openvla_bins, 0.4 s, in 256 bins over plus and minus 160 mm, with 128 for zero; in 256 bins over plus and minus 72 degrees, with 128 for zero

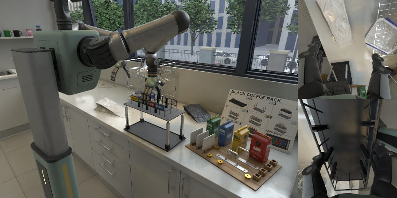R 23 1 1176, 2 94 33, -68 25 -68, 113, tips 0 -66 145, 23 64 147, 0 64 147, -23 64 147. L -229 -178 1547, 1 94 34, 83 -20 52, 126, tips 0 76 145, 23 -74 147, 0 -74 147, -23 -74 147. Base. Camera 661, -2 -94 -34

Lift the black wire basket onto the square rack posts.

128 130 129 128 128 128 197 128 127 128 128 128 128 128 128 128 128 128 128 128 128 128 128 128 128 255 128 128 128 128 128 128 128 128 128 128 128 128 128 128 128
